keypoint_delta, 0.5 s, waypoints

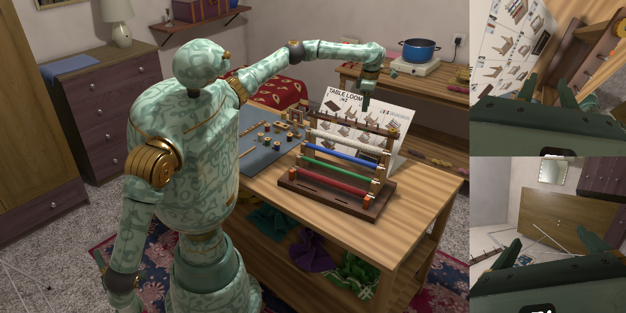R -531 981 859, -52 -40 75, 10 85 52, 110. L 477 670 1294, 1 100 0, -43 0 -90, 42. Base. Camera 1767, -4 56 83, 100 7 0

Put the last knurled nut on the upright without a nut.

R500500500 L396560658520500495477501506 B500500500
